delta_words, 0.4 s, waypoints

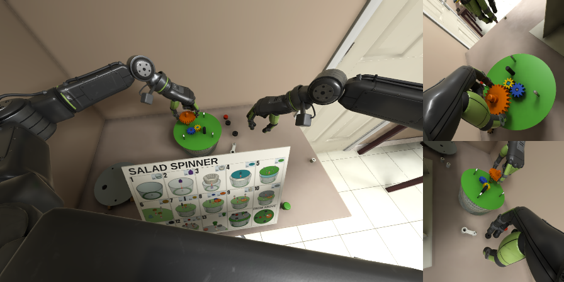R 166 422 339, 0 100 0, -87 0 49, 26, tips 15 26 124, 24 67 126, 7 67 126, -10 40 66, -21 39 59. L -96 448 418, 0 100 1, -99 0 -12, 37, tips 15 -12 124, 16 -84 125, 7 -45 63, -10 -43 56, -22 -42 50. Base. Head 9 56. Camera 605, 0 83 56, 100 0 0

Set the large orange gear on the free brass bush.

R right 0 close 1t500499500i500500500m500500500r500500500l500500500 L left 1 down 9 away 1 tipaway 0 close 15t501483498i500517499m500501500r500501500l500500500 B500500500
